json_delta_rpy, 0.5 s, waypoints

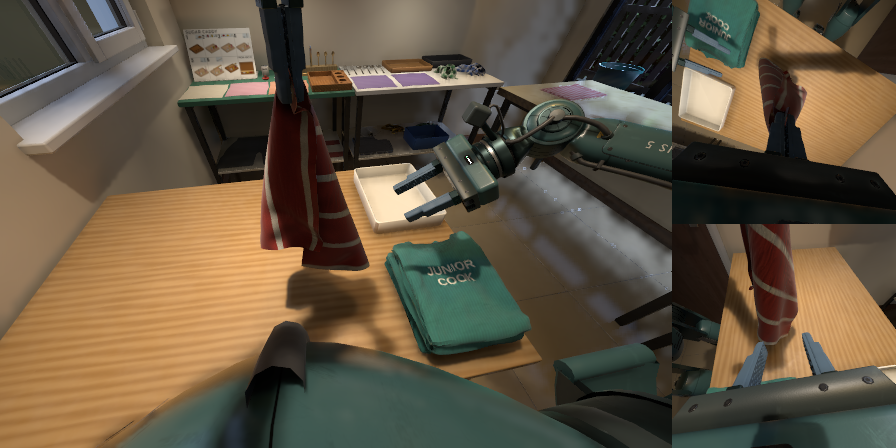R 398 -188 1046, 10 81 -58, 98 1 19, 50. L 383 -14 1235, 0 0 -100, -25 97 0, 2. Base. Head -10 46. Camera 108 -14 1316, 68 -12 -72, -17 -99 0

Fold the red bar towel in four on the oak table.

{"right": {"position": {"x": -10.6, "y": -14.9, "z": -1.4}, "rotation": {"roll": -5.9, "pitch": 3.7, "yaw": -1.3}}, "left": {"position": {"x": -8.1, "y": -17.1, "z": -30.1}, "rotation": {"roll": -0.2, "pitch": 0.1, "yaw": 20.1}, "grip": 0.01}, "base": {"forward": 0.0, "left": -0.1, "turn_left": 0.0}}
